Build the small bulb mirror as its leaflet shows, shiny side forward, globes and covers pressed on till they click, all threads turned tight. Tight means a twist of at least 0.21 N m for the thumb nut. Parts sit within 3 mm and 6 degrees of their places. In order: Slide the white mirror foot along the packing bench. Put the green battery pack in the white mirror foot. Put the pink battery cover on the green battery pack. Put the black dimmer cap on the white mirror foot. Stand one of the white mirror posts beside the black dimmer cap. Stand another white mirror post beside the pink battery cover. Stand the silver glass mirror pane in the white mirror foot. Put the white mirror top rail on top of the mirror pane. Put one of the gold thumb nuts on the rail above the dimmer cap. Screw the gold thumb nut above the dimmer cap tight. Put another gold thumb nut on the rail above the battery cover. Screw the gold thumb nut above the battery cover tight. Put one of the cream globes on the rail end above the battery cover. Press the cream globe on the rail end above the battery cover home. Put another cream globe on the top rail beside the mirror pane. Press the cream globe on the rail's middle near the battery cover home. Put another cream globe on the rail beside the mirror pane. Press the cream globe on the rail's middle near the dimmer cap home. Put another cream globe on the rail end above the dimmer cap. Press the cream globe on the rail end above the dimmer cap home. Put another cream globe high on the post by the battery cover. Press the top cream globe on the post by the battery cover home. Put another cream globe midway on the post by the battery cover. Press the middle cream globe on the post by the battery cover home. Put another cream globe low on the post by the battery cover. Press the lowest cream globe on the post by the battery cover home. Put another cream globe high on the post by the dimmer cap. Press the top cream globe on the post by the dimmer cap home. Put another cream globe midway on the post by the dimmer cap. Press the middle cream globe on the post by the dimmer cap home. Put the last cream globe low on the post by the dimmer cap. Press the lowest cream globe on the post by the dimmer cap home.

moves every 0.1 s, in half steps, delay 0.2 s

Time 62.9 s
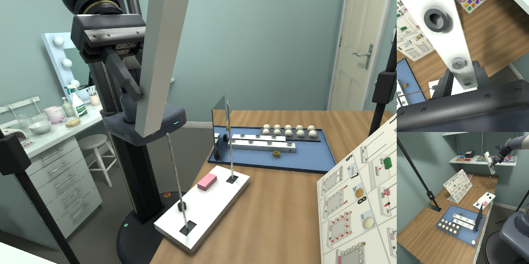C525 R481518333545581463437500422040e438443433

R500500526481500475500
R501500523480500478500
R500498522482500477500
R500498522483500479500
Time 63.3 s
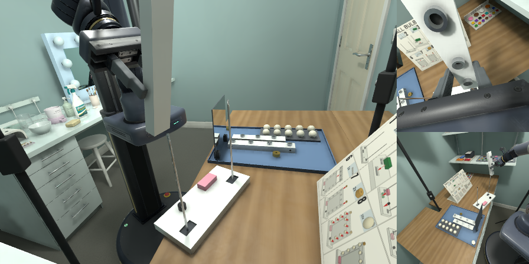C525 R481518339560565452438500422040e436441440

R500500522483500479500
R499508520486498482500
R499512513490498487500
R500510506493500492500
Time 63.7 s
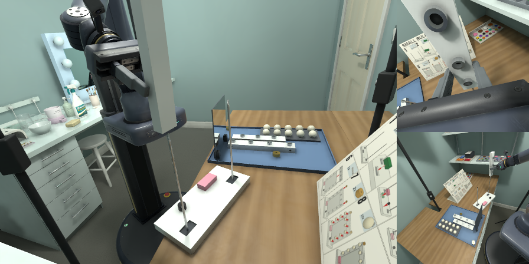C525 R481519344569548445437500422040e434440443

hold
R500508500500500500500
R498514501
R498512501
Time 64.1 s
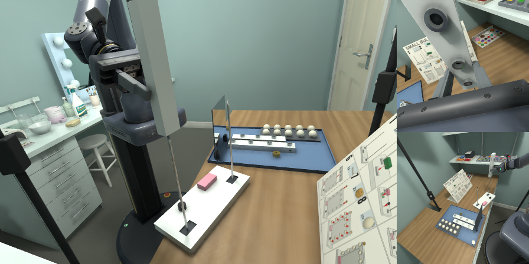C525 R481521345571542443438500422040e434440442

hold
hold
R503508497
R505504496
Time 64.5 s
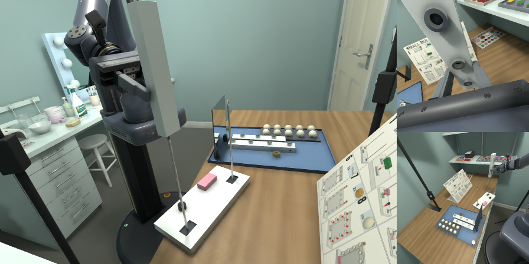C525 R481521345571541443438499422040e434440441

R506502500
R504502505
R500502506
R496502506
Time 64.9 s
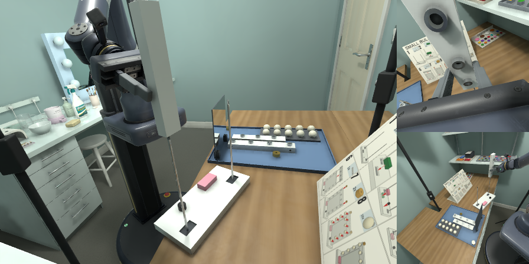C525 R482521345571542443438499422040e434440441

R494502502
R493502499
R494502496
R495502493
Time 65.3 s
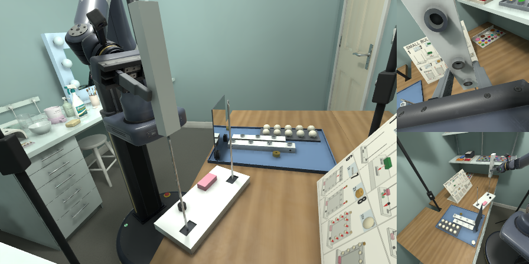C525 R481521345571542444438500422040e434440442

R500502494
R502502495
R506502500
R505500502
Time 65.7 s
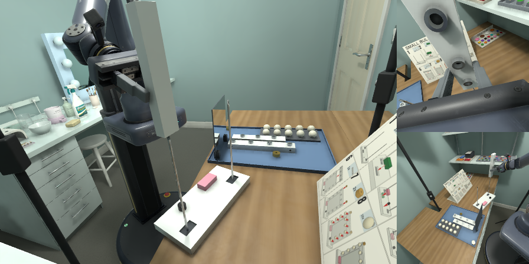C525 R481521344571542444438500422040e434440441

R502502504
R498506505
hold
hold
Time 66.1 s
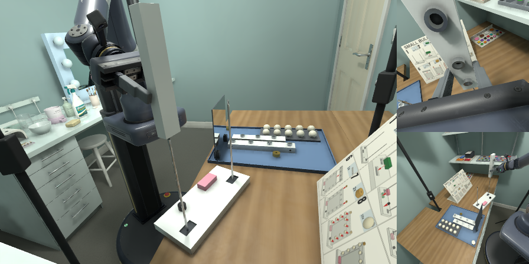C525 R481522344570543443438499422040e434441441

hold
R501522502
R501546502
R501556502
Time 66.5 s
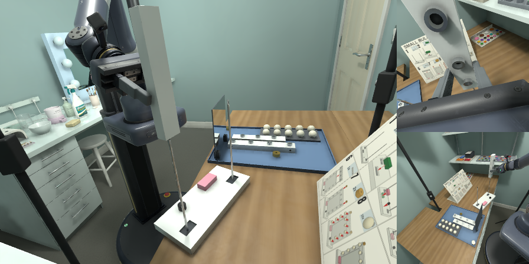C525 R481523345571542443438499422040e434441440

R501554502
R501556502
R500556504
R500554504
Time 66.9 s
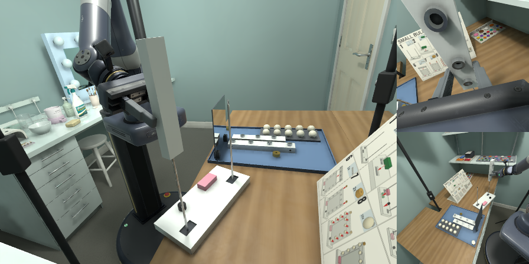C525 R481535344571542443438499422040e435443432

R502556504
R502556504
R502556504
R502556504
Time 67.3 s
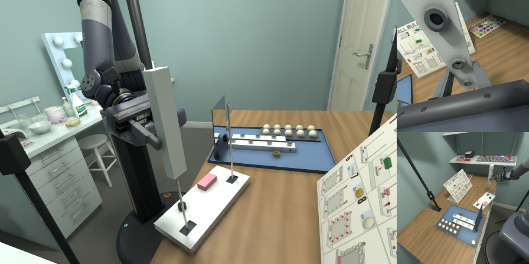C525 R481547344571542443437500422040e436448421

R502556504
R500554504
R500554504
R502554504
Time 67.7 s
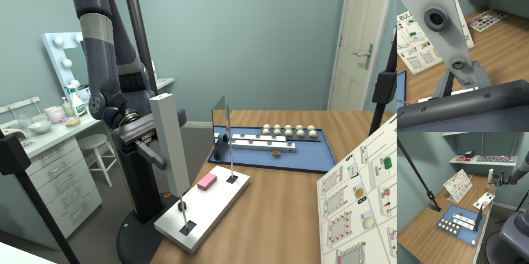C525 R481559345571542443437500422040e437455411

R502556504
R502554504
R502554504
R502554504
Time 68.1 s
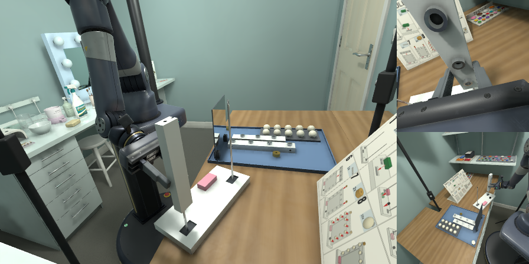C525 R481571345571542443437500422040e437463401

R500554504
R502544504
R502534504
R502520504
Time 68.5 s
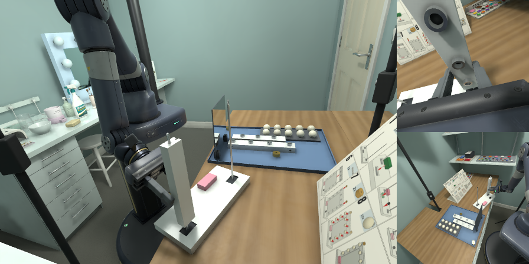C525 R481583345571543443438500422040e438473392

R502510504
hold
hold
hold
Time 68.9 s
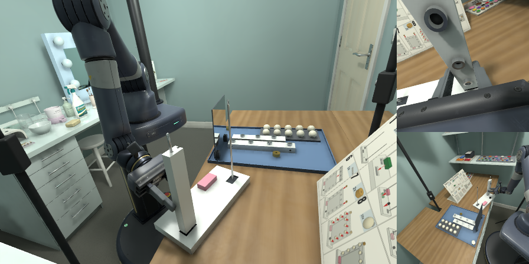C525 R481587345571543443437500422040e439478388

R501502502500500500500
R501504502
R501504502
R501504502
R501504502
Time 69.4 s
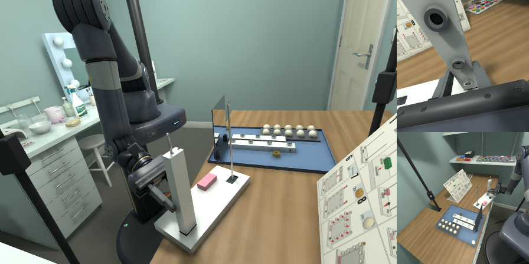C525 R481588345570543443437500422040e439478388

R499504503
hold
hold
R499500503498500501500
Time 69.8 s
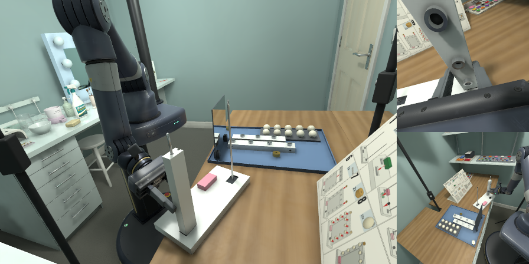C525 R481588345571542443437500422040e439479387

R497496503
hold
R498496501497500499500
R498498501
R498500501
R500500500
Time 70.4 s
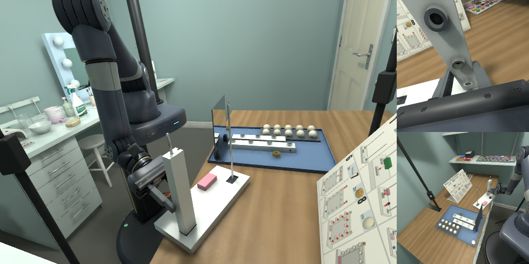C525 R481588345571542443437500422040e439479388

R502500499
R504500498
hold
R502500499
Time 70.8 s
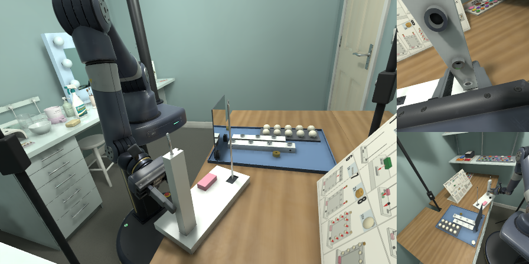C525 R481588344571542443437499422040e439479387

R500502500
hold
hold
R501498502
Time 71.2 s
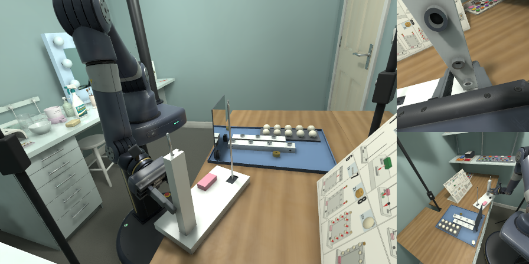C525 R481589344570542443437499422040e439480387

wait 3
R501502502
R499506503
hold
R498500501500500500510
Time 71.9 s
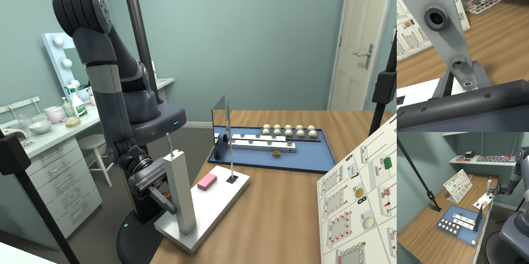C525 R481589345571542443437500422040e439480387

R500500500501500502507
hold
hold
hold
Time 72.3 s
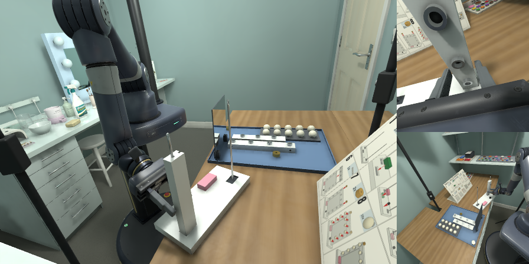C525 R481590344571542443437500422047e439481386

hold
R493498505
R473484524
R453468543500502500500
R452454557506508510500
R465444562511512521500
